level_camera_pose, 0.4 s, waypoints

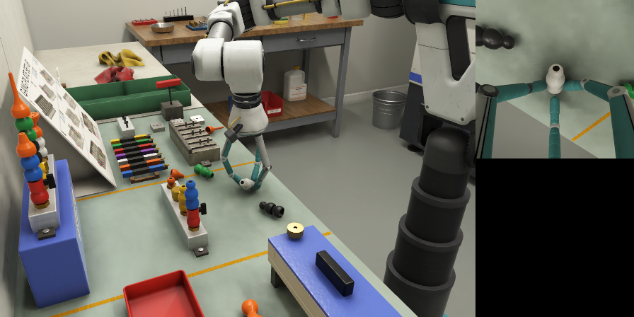R 26 490 811, 5 99 11, -57 -6 82, 22, tips 0 -19 199, 16 11 199, -13 7 199. Base. Camera 510, -1 47 88, 100 1 0
R506622453505599511443494582022t500500500i500500500m500500500 B500500500

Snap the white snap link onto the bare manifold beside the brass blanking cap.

R508625456500600500444500583007t500503499i498496500
